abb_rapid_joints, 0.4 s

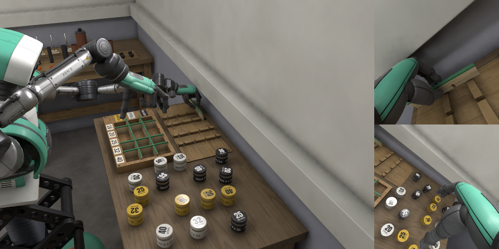R joints 11 127 35 118 114 -71 46, 429 -222 1189, 0 0 -100, 100 0 0, 96, tips 15 -12 123, 24 105 124, 6 106 125, -10 40 67, -22 39 60. L joints 69 31 -49 70 27 -50 35, 763 224 911, 36 1 -93, -93 -2 -36, 1, tips 15 -38 125, 24 -54 126, 7 -55 125, -10 -40 59, -21 -40 54. Torso joints 211. Base. Camera 280 -1004 1642, 29 80 -54, 94 -34 -1
T_ROB_R: MoveAbsJ [11.0,127.3,34.9,117.9,114.1,-71.0,45.8], vmax, fine, tool0;
T_ROB_R: g_MoveTo 96.0;
T_ROB_R: Set_thumb [15.1,-12.3,123.0];
T_ROB_R: Set_index [23.9,105.4,124.4];
T_ROB_R: Set_middle [6.1,106.3,125.3];
T_ROB_R: Set_ring [-10.2,39.7,66.5];
T_ROB_R: Set_little [-21.6,38.9,60.3];
T_ROB_L: MoveAbsJ [68.8,31.3,-48.8,69.6,27.3,-50.0,34.8], vmax, fine, tool0;
T_ROB_L: g_MoveTo 1.4;
T_ROB_L: Set_thumb [14.8,-38.3,124.6];
T_ROB_L: Set_index [23.9,-54.3,125.9];
T_ROB_L: Set_middle [6.5,-55.2,125.1];
T_ROB_L: Set_ring [-9.6,-39.9,58.9];
T_ROB_L: Set_little [-21.2,-40.0,53.7];
Set_torso [210.6];
Set_base [0.0,0.0,0.0];

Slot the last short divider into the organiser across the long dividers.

T_ROB_R: MoveAbsJ [11.0,127.3,34.8,117.9,114.0,-71.0,45.8], vmax, fine, tool0;
T_ROB_R: Set_thumb [14.9,-12.0,123.1];
T_ROB_R: Set_index [23.5,105.5,124.3];
T_ROB_R: Set_middle [5.5,106.3,125.3];
T_ROB_R: Set_ring [-10.4,39.9,67.0];
T_ROB_R: Set_little [-21.4,38.8,60.5];
T_ROB_L: MoveAbsJ [65.3,37.2,-47.1,83.0,26.7,-56.3,38.5], vmax, fine, tool0;
T_ROB_L: g_MoveTo 0.0;
T_ROB_L: Set_thumb [15.8,-52.3,119.6];
T_ROB_L: Set_index [21.9,-46.5,122.7];
T_ROB_L: Set_middle [6.0,-49.4,122.2];
T_ROB_L: Set_ring [-10.5,-41.6,56.7];
T_ROB_L: Set_little [-21.3,-41.2,51.6];
Set_base [0.1,-0.1,0.0];
